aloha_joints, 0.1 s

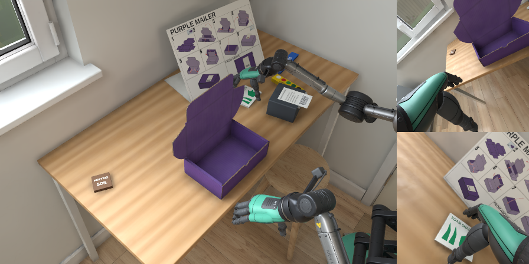R joints 76 31 -20 72 28 -82 16, 748 -342 29, 2 -1 -100, 99 -17 2, 96, tips 15 -12 123, 21 104 125, 4 106 125, -12 107 121, -28 104 102. L joints 86 75 -36 125 78 -89 38, 517 270 154, 0 0 -100, -99 11 0, 96, tips 15 12 123, 21 -106 124, 4 -106 125, -12 -106 121, -28 -104 102. Torso joints 82. Base. Camera 478 784 1014, 27 -63 -73, -92 -39 0
[1.495, 1.307, -0.625, 2.180, 1.359, -1.552, 0.658, 1.00, 0.015, 0.012, 0.123, 0.021, -0.106, 0.124, 0.004, -0.106, 0.125, -0.012, -0.106, 0.121, -0.028, -0.104, 0.102, 1.333, 0.535, -0.357, 1.250, 0.495, -1.428, 0.276, 1.00, 0.015, -0.012, 0.123, 0.021, 0.104, 0.125, 0.004, 0.106, 0.125, -0.012, 0.107, 0.121, -0.028, 0.104, 0.102, 0.082, 0.000, 0.000, 0.000]

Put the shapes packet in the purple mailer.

[1.495, 1.307, -0.625, 2.180, 1.358, -1.552, 0.658, 1.00, 0.015, 0.012, 0.124, 0.021, -0.106, 0.124, 0.004, -0.106, 0.126, -0.012, -0.106, 0.121, -0.028, -0.105, 0.102, 1.321, 0.538, -0.356, 1.256, 0.488, -1.425, 0.290, 1.00, 0.015, -0.012, 0.123, 0.021, 0.105, 0.124, 0.004, 0.106, 0.125, -0.012, 0.107, 0.121, -0.028, 0.105, 0.102, 0.082, 0.000, 0.000, 0.000]
